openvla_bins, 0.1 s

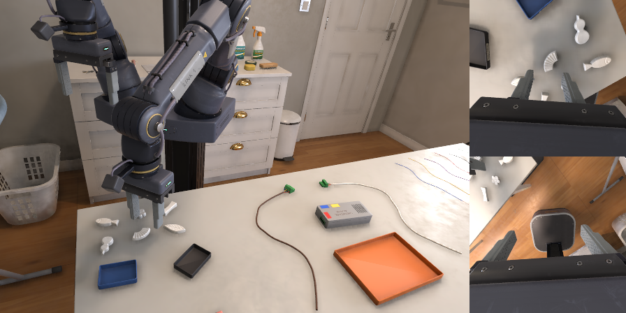R -329 -143 685, -9 86 51, -96 -21 18, 110. L -186 127 634, -9 86 51, -92 -27 29, 48. Camera 488, 9 -86 -51

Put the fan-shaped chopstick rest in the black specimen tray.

128 128 128 128 128 128 255 127 130 128 128 129 128 111
